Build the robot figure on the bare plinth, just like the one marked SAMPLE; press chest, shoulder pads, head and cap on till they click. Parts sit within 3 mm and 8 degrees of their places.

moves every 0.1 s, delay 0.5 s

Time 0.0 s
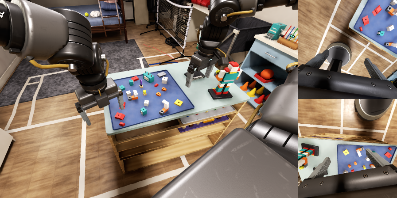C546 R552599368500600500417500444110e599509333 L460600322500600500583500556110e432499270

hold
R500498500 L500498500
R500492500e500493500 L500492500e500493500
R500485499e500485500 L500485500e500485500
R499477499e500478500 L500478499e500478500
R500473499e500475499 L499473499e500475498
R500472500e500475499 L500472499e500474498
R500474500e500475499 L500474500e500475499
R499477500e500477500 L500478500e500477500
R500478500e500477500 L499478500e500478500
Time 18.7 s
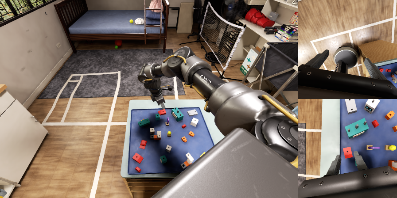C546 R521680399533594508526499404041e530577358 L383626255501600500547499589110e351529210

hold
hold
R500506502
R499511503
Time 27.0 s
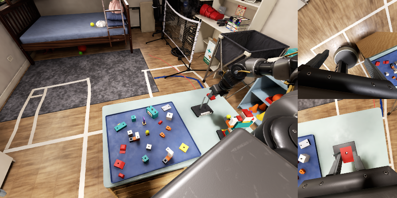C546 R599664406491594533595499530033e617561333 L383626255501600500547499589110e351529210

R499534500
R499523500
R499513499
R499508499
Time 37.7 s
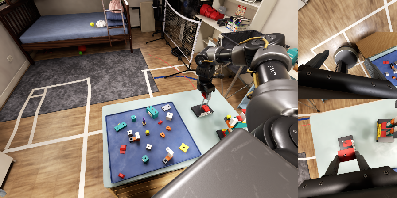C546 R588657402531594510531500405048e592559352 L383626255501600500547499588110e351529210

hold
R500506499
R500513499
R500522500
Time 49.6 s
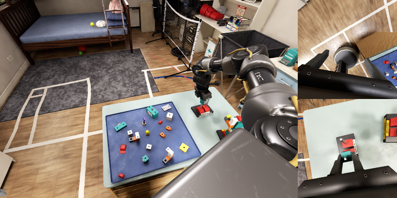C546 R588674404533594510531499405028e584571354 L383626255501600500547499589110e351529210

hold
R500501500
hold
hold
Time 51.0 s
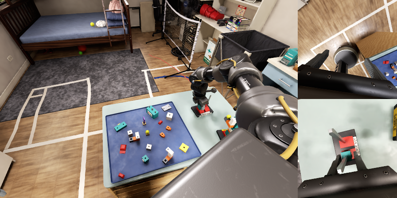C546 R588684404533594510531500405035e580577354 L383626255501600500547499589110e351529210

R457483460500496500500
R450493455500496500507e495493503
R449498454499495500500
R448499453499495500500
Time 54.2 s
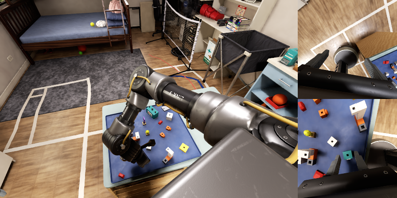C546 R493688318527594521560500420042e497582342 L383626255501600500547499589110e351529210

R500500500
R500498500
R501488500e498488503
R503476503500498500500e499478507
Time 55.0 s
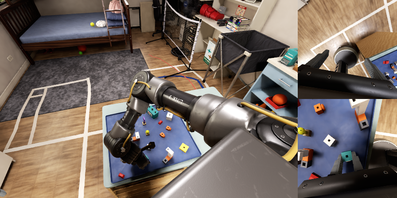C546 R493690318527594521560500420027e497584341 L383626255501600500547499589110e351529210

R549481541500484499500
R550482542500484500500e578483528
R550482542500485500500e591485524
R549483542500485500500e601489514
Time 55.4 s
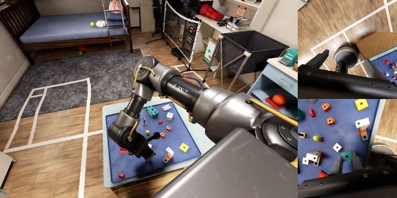C546 R505675328523594525572501431027e505570350 L383626255501600500547499589110e351529210

R549483542500484500500e609490503
R549483542500484500500e614494489
R550482542501484500500e613499474
R550482541501484500500e603499463
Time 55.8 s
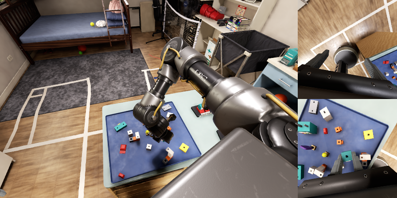C546 R522669343518594528584500446027e534563361 L383626255501600500547499588110e351529210

R550482542501484500500e593498457
R550482542500484500500
R549482542500484500500
R548482542501483500500
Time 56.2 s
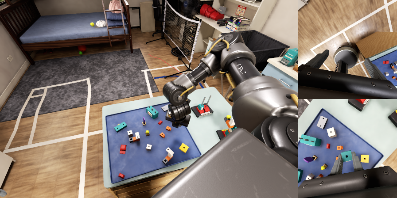C546 R541662359512594531594500465027e578560357 L383626255501600500547499588110e351530210

R548482541501483500500
R549482541501484500500
R548482541500484500500
R548484540500484500500
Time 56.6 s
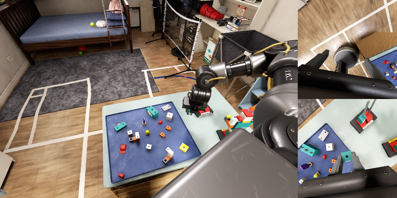C546 R564654379504594533599500489027e610559340 L383626255501600500547499589110e351530210

R544490538500485500500
R540498534501487499500
R527510523501490499500
R516517513501492499500
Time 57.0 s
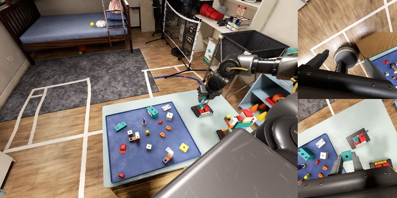C546 R581648393497594534600500509027e622558328 L383626255501600500547499589110e351530210

R505513505
R501505501
hold
R500500499
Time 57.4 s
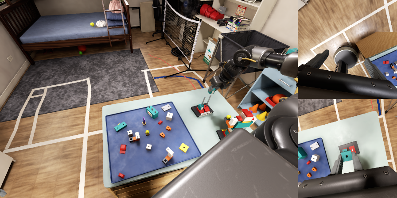C546 R597647406490594532596500527027e621558329 L383626255501600500547499588110e351529210

hold
hold
R500505500
R500509499500499501500
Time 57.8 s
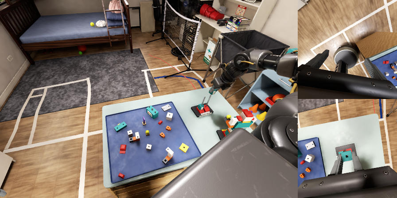C546 R599650408490594533595500531027e620559330 L383626255501600500547499589110e351529210

R500511499
R500509500
R500508500
R500507500
hold
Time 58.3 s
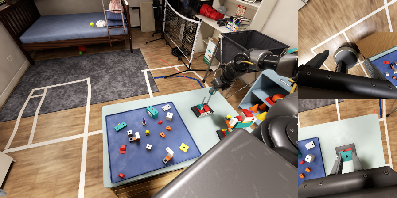C546 R599651408490594533595500531027e619559331 L383626255501600500547499589110e351529210

hold
hold
R500506500
R500513500
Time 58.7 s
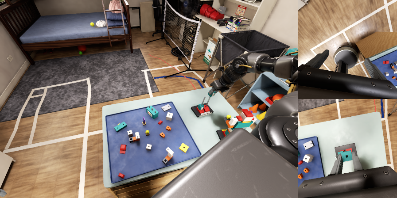C546 R599655408489594533595501531027e619560332 L383626255501600500547499588110e351529210

R500522500
R500528500e490505509
R500536500
R500539500
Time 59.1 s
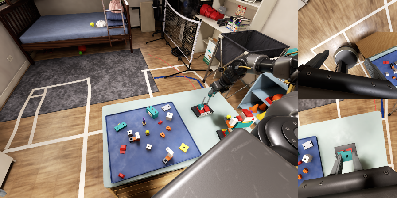C546 R599656408489594533595500531027e618560332 L383626255501600500547499589110e351529210

R500540500
R500534500
R500524500
R500515500
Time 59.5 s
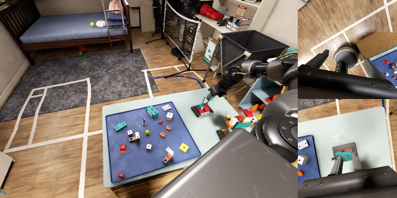C546 R599667408488594532595501531027e614563336 L383626255501600500547499589110e351529210

R500508500
R500505500
hold
hold
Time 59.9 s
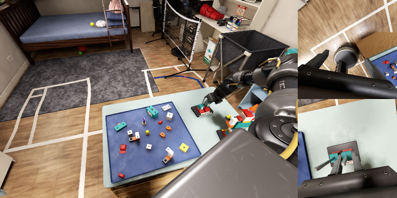C546 R599682408489594532595501531027e608570340 L383626255501600500547499589110e351529209

R500501499
hold
R500501500500500500510
R500501500500500500505
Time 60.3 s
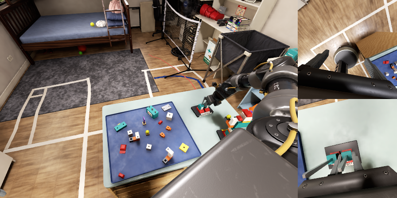C546 R599683408489594533595500531027e607572341 L383626255501600500547499589110e351529210

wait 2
R500494500
R500482499
R500466499499498499500
R500452499497494499500
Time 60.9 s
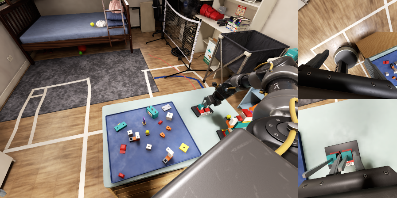C546 R599684408489594533595500531032e607572341 L383626255501600500547499588110e351529210

R498442499495491498500
R498437498494489498500
R489443493494489498500
R474456484494489498500
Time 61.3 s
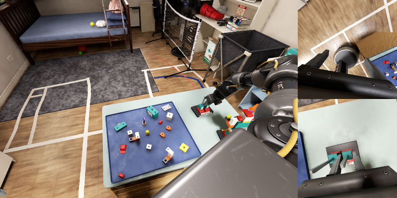C546 R599677407489594533595500532032e610568339 L383626255501600500547499588110e351529210

R459480477495488497504
R451505473495488497500
R449524472495489497500
R449532472494489497500
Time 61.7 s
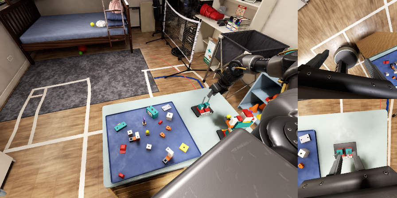C546 R597654406488596525590500545032e616559334 L383626255501600500547499589110e351529210

R449533471495489497500
R450532471495489496500
R450531471496488496500e465508525
R450531472496488497500
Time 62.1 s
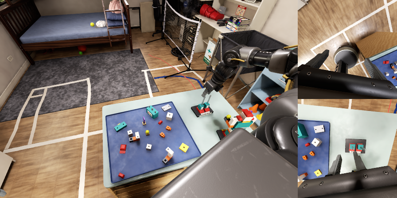C546 R577654395489598516580500560036e614558336 L383626255501600500547499589110e351529210

R450531472496489497500
R450533472496489496500
R452531473497489496500
R459529476497490496500
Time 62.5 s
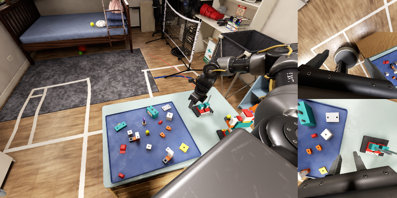C546 R556668383492599508569500572036e602562346 L383626255500600500547499589110e351530210

R467525481498492497500e460517511
R477522487498494498500e469514507
R487516492499496499500e479510504
Re491506501
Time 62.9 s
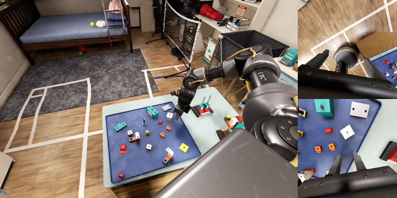C546 R539680374496600503559500581036e584569354 L383626255501600500547499589110e351530210

hold
R500499501
hold
hold
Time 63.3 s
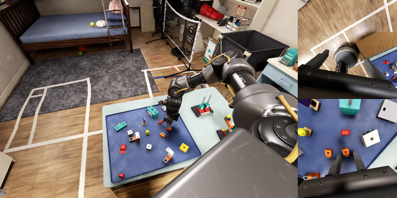C546 R529688368500600500552500586036e571575358 L383626255501600500547499589110e351529210

hold
R500506500
R501511500500501500500
R501514500
R501512500
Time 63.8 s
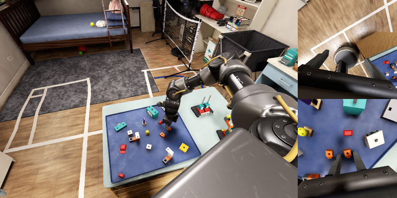C546 R528689368500600500551500586036e571576358 L383626255501600500547499589110e351530210

R500510500
R500506500500500500464
R500503500
hold
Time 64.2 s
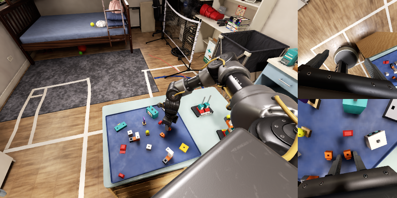C546 R529692368500600500552500585036e570578357 L383626255501600500547499588110e351530210

R500500500
hold
hold
R500498500
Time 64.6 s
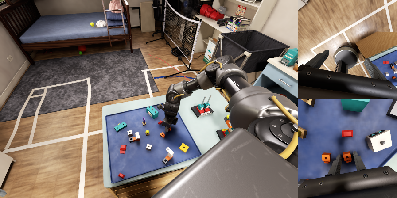C546 R529696368500600500552501585028e569580357 L383626255501600500547499588110e351529210

R500487500
R501474501500502500500
R507459504500506500500
R517450509500510499500
R530450517500513500500
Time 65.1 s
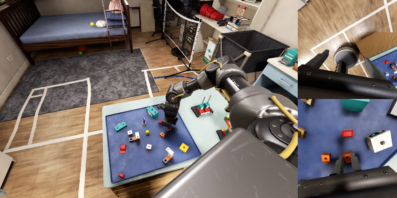C546 R529695368500600500552500585021e569580357 L383626255501600500547499589110e351530210

R542457524500514500500
R551467528499514500500e536477488
R555473531499514499500
R556476532500514499500
